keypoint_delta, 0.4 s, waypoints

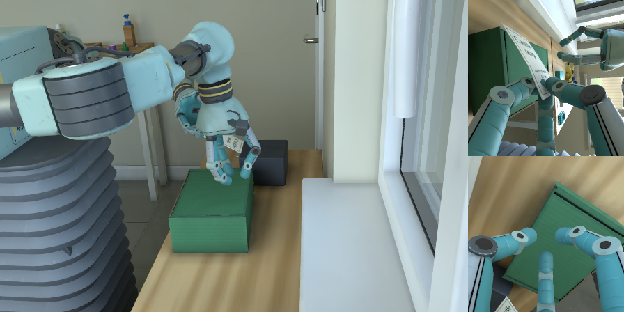R -29 392 826, 12 99 -1, -99 12 10, 25, tips 0 -20 147, 18 10 147, -18 10 147. L -82 378 1027, 39 28 -88, 36 -92 -13, 0, tips 0 7 147, 5 -4 146, -7 -4 146. Base. Camera 1319, -3 40 92, 100 7 0

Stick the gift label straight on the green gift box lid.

R500500500505500499496501500t500499500i500500500m500500500 L487506411506504502501502500t500490495i491508494m510506493 B500500500
